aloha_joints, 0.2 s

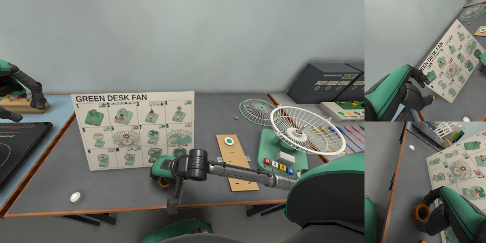R joints 18 44 -54 135 23 -67 20, 306 -29 27, 1 -1 -100, 67 74 0, 41, tips 15 16 124, 23 73 125, 7 73 125, -10 42 56, -22 42 51. L joints 104 79 -73 125 98 -74 13, 417 220 340, 0 0 -100, -82 57 0, 26, tips 15 -27 124, 24 -67 125, 6 -67 125, -10 -40 66, -21 -39 59. Torso joints 276. Base. Camera 120 -26 531, 65 -23 -72, -30 -95 3
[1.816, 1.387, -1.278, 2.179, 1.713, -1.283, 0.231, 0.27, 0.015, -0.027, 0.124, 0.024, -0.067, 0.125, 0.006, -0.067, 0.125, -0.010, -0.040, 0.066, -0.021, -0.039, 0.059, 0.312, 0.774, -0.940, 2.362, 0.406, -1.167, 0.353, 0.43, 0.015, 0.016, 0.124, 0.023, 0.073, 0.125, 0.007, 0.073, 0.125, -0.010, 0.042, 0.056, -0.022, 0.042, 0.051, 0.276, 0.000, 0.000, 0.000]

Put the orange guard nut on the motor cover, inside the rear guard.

[1.819, 1.386, -1.276, 2.178, 1.715, -1.287, 0.233, 0.26, 0.015, -0.026, 0.124, 0.024, -0.067, 0.125, 0.006, -0.067, 0.124, -0.010, -0.040, 0.066, -0.021, -0.040, 0.059, 0.396, 0.869, -0.918, 2.411, 0.552, -1.152, 0.350, 0.28, 0.017, 0.035, 0.121, 0.023, 0.064, 0.123, 0.006, 0.063, 0.123, -0.011, 0.042, 0.057, -0.021, 0.041, 0.052, 0.275, 0.000, 0.000, 0.000]
